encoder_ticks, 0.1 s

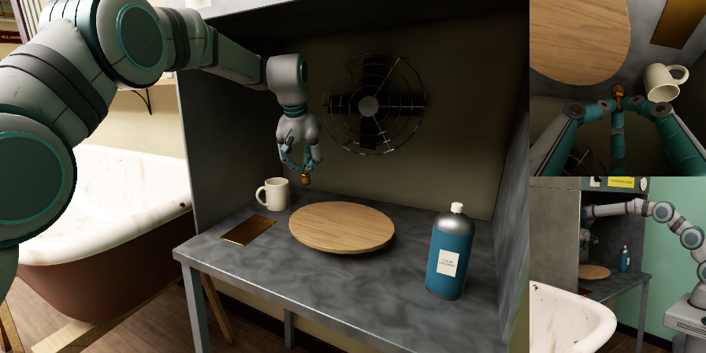R joints -11 36 7 59 -1 54 -59, 816 82 178, 41 6 -91, 30 93 20, 6, tips 0 -12 178, 13 7 179, -10 5 178. Camera 69 -299 431, 77 55 -32, 56 -82 -5
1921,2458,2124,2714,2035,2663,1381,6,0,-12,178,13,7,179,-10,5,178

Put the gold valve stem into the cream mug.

1884,2518,2103,2644,2039,2689,1377,0,0,-1,172,-2,-1,169,3,-2,170
